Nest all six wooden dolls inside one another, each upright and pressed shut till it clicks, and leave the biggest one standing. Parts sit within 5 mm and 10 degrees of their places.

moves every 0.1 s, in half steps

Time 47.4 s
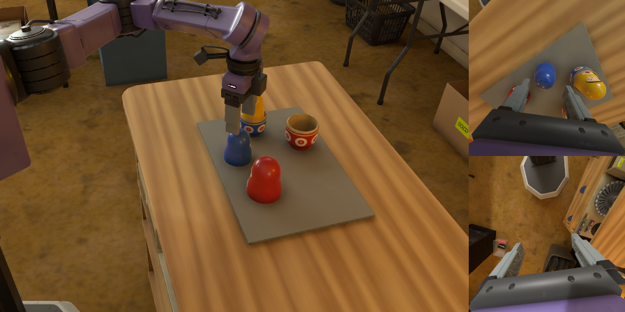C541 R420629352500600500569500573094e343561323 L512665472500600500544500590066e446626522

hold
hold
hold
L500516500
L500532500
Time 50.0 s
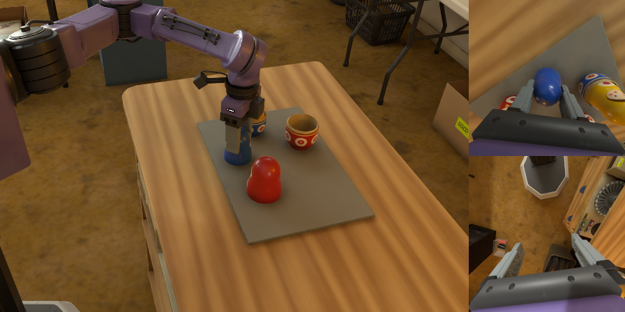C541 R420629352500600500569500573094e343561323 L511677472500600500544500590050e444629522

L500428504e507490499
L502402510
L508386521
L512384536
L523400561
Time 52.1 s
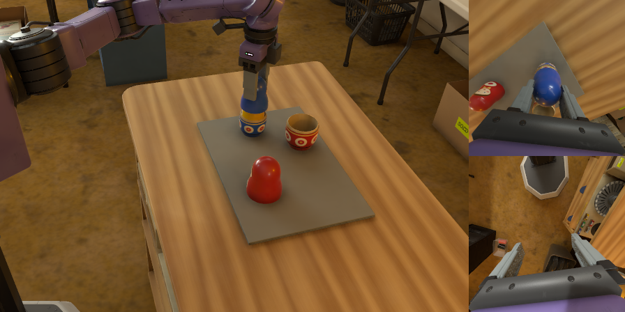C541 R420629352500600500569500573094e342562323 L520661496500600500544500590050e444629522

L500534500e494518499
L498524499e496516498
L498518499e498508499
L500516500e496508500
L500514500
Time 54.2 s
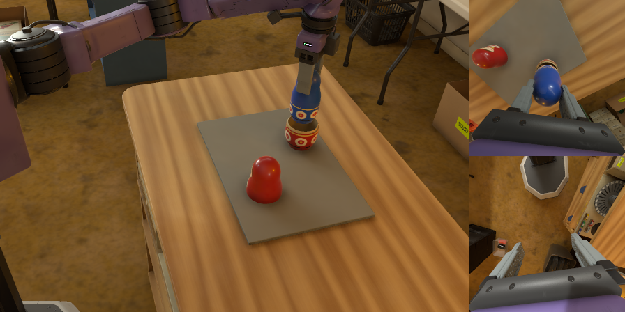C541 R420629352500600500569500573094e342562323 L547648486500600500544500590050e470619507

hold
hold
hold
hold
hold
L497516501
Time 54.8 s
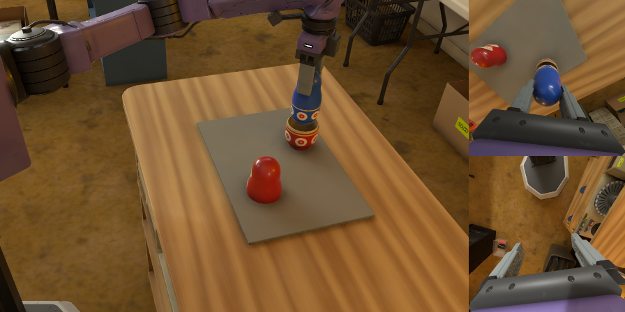C541 R420629352500600500569500573094e342562323 L547649486500600500544500590050e470619506

L500534500
L500552500
L500560500
L498562499
L498558499
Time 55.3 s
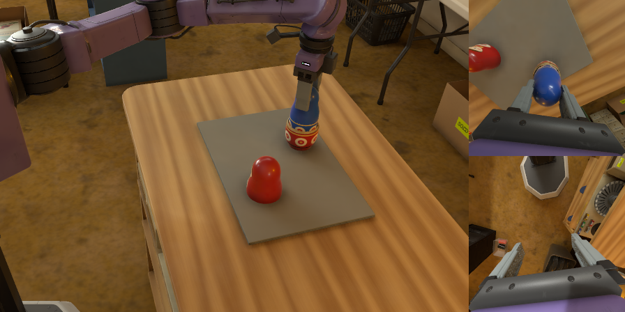C541 R420629352500600500569500573094e342562323 L547660486500600500544500590050e468620508

L498546499
L499532502
L500518500
hold
hold
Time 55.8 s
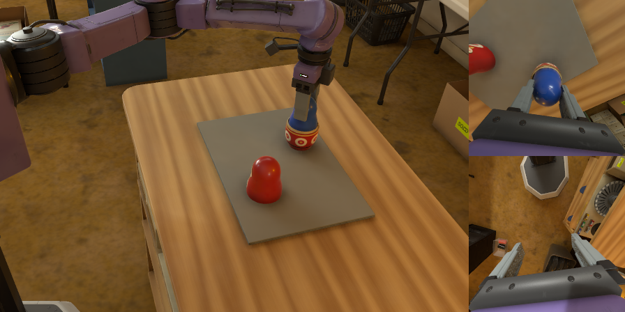C541 R420629352500600500569500573094e342562323 L547665486500600500544500590050e467620509

hold
hold
L500500500500500500524
hold
hold
hold
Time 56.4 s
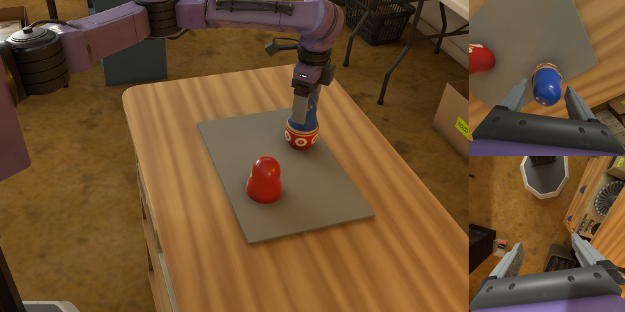C541 R420629352500600500569500573094e343562323 L548665486500600500544500590074e467621509

L498490499
L498470499
L493444490
L487416479
L475412454
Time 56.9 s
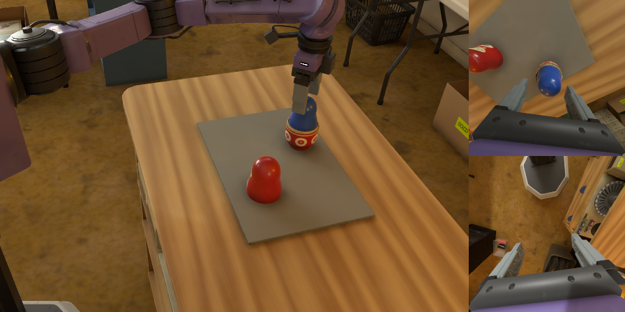C541 R420629352500600500569500573094e343562323 L546656484500600500544500590074e468620509

L460430428
L446466404
L440502394
L438532389
L438550389
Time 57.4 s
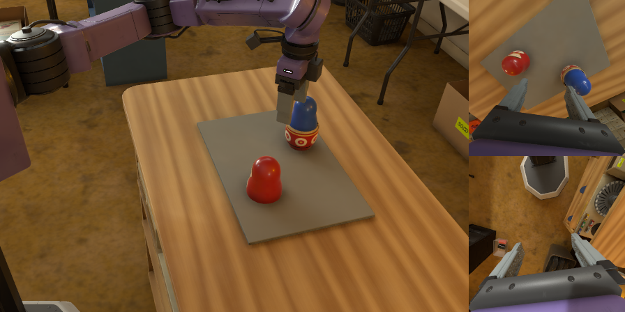C541 R420629352500600500569500573094e343562323 L536652464501600500544499590074e468620509

L440556394
L444554401
L452546415
L462534437
L476522461
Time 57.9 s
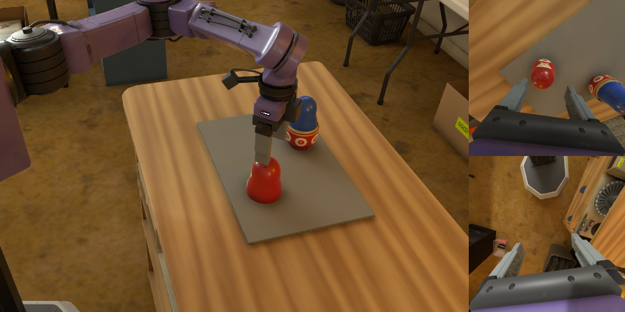C541 R420629352500600500569500573094e343562323 L526662447501600500544499590074e469620507

hold
hold
hold
hold
L500518500
L500536500
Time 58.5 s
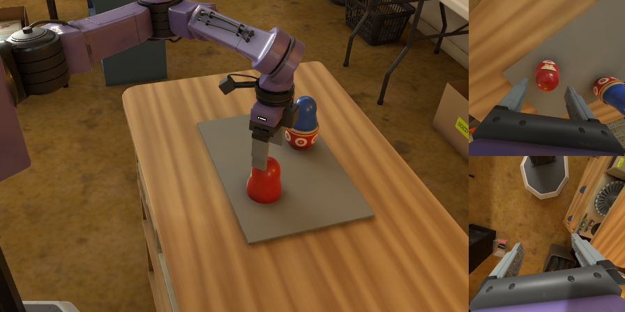C541 R420629352500600500569500573094e343562323 L525663445500600500544500590074e469620507

L500556500
L500564500
L500558500
L499544502
L500528500
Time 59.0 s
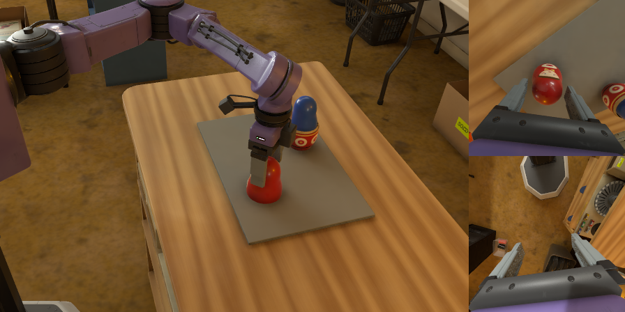C541 R420629352500600500569500573094e342562323 L525674445500600500544500590074e469621508

L500516500
L500508500
hold
hold
L500500500500500500460
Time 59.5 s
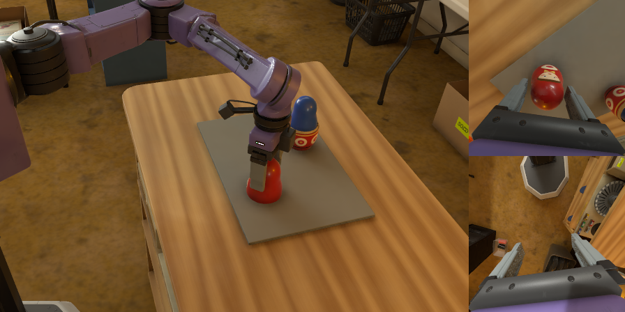C541 R420629352500600500569500573094e342562323 L525677445500600500544500590074e469621508

L500500500500500500460
L500500500500500500460
L498500499500500500490
L498500499500500500490
L500500500500500500490
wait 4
L501478503
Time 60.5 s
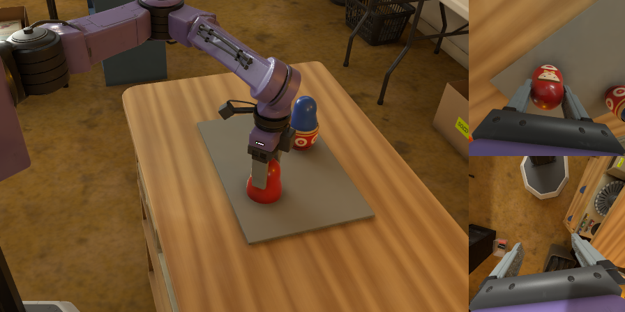C541 R420629352500600500569500573094e343562323 L525677445500600500544500590058e469621508

L505456509
L513424525
L523404543
L535396564
L543398580
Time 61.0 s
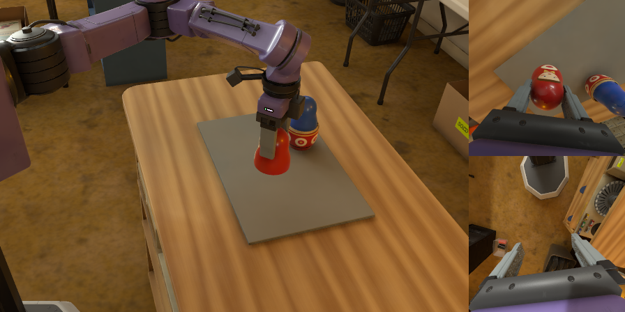C541 R420629352500600500569500573094e343562323 L528662451500600500544500590058e468620509

L551408593
L555414599
L557422604
L558430607
L558446607
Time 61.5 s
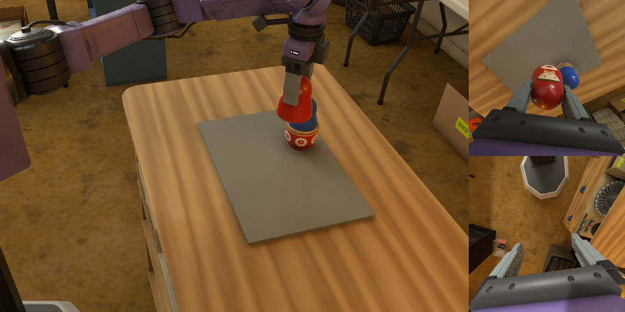C541 R420629352500600500569500573094e342562323 L540643474500600499544501590058e469619507

L556464599
L541490575
L525510546
L512514523
L505510509
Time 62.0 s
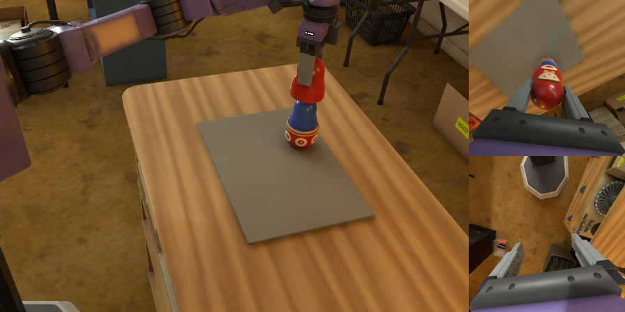C541 R420629352500600500569500573094e342562323 L547642486500600500544500590058e471618505

hold
hold
hold
L498518499
L499536497
L500556500
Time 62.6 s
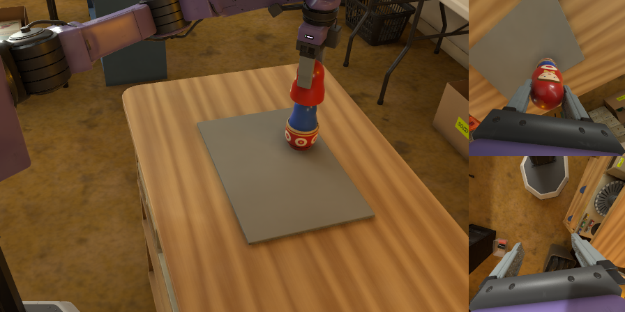C541 R420629352500600500569500573094e343562323 L547645486500600500544500590058e471618506

L501564498
L500570500
L500568500
L500556500
L498544499
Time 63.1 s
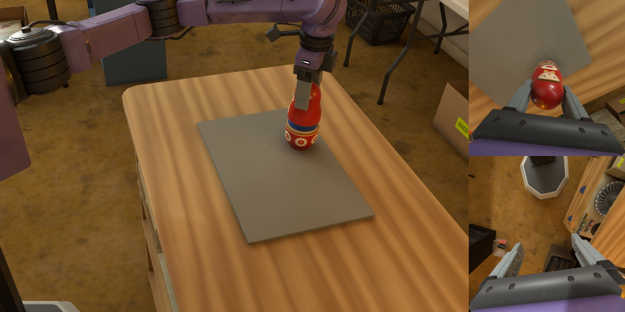C541 R420629352500600500569500573094e342562323 L547658486500600500544500590058e468620508

L498530499
L498522499
L500518500
L500516500
hold
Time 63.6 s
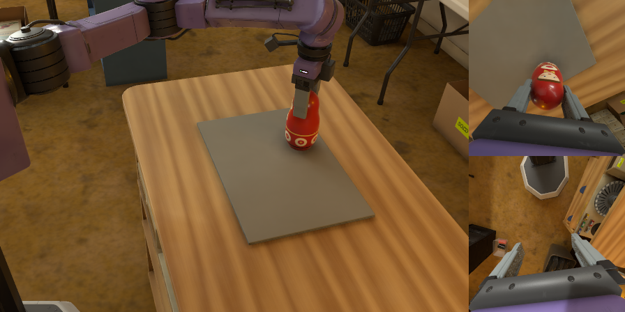C541 R420629352500600500569500573094e343562323 L547663486501600500544500590058e467621509

hold
hold
L500504500
L500496500
L500488500
L500482500
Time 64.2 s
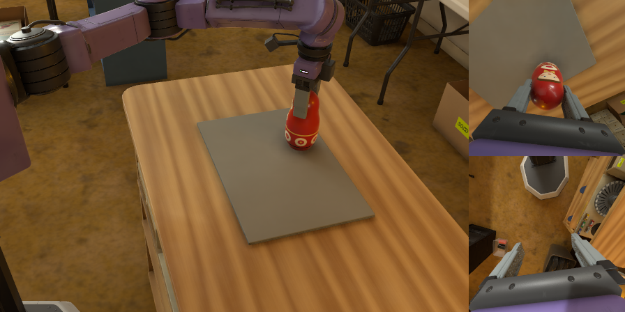C541 R420629352500600500569500573094e342562323 L547663486500600500544500590058e467621509

L500480500
hold
hold
hold
hold
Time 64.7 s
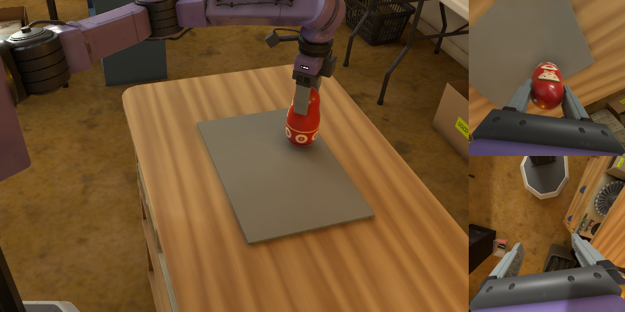C541 R420629352500600500569500573094e342562323 L547660486500600500544500590058e468621509

L498504499
L498510499
L498512499
L500512500
hold
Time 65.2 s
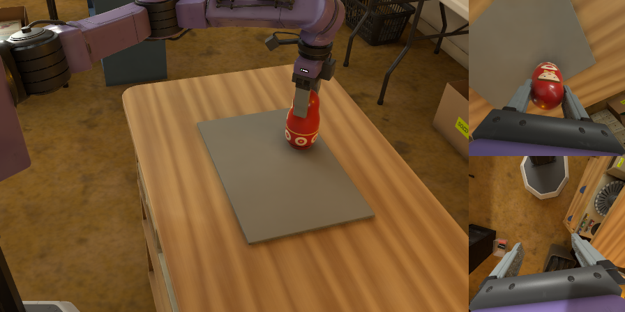C541 R420629352500600500569500573094e342562323 L547662486500600500544500590058e468621509

hold
hold
L498500499500500500536
hold
hold
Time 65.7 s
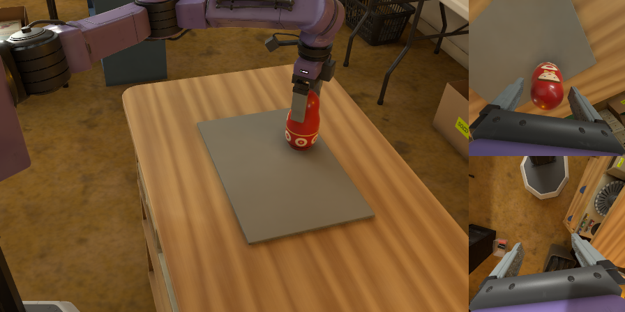C541 R420629352500600500569500573094e342562323 L547663486500600500544500590094e468621509

hold
L500496500
L500484500
L498464499
L490438498
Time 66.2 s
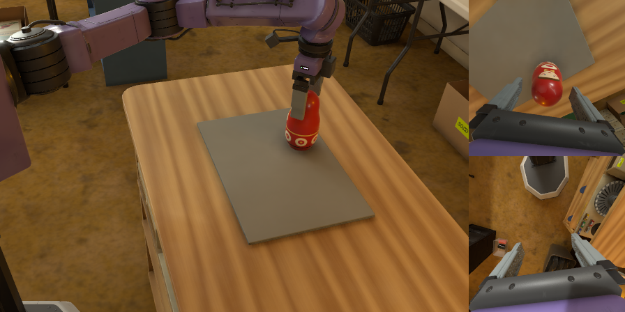C541 R420629352500600500569500573094e343562323 L547659486500600500544500590094e468621509

L478416495
L462402492
L448400488
L440410487
Re502500501 L440424487e482484516
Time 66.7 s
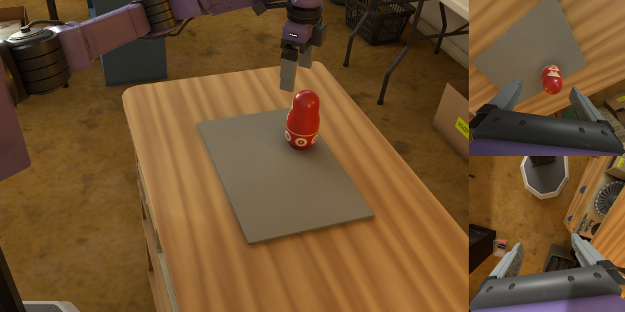C541 R420629352500600500569500573094e343562323 L538640483501600500544500590094e466620510

L452446490e484482512
L466464492e487484510
L480480496e491488505
hold
hold
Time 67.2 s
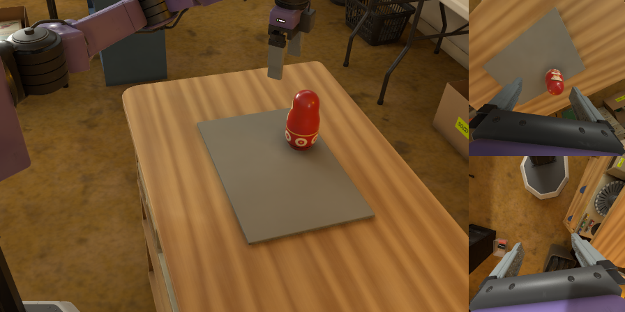C541 R420629352500600500569500573094e343562323 L533634482500600500544500590094e464617512

hold
hold
hold
hold
hold
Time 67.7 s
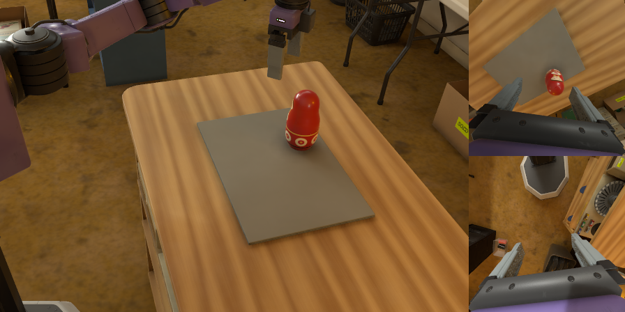C541 R420629352500600500569500573094e343562323 L533634482500600500544500590094e464617512

hold
hold
hold
hold
hold
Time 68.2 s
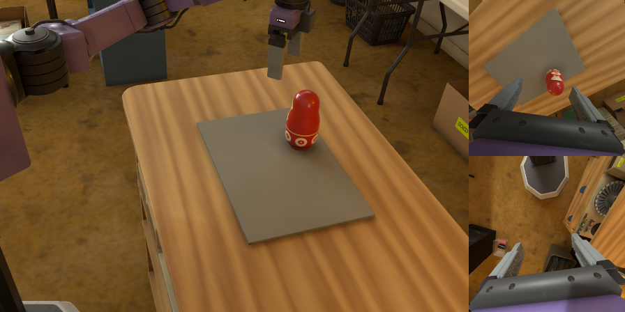C541 R420629352500600500569500573094e343562323 L533634482500600500544500590094e464617512

done
